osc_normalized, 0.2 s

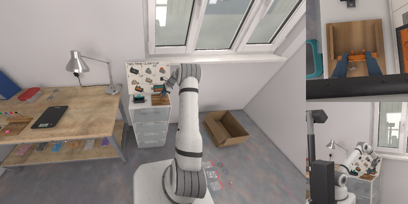R 699 -58 936, 3 46 -89, 100 -8 0, 35. Camera 5 137 1551, 70 -11 -70, -16 -99 0

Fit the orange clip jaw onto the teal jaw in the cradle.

[0.000, 0.029, 0.148, 0.000, 0.003, -0.062, 0.41]
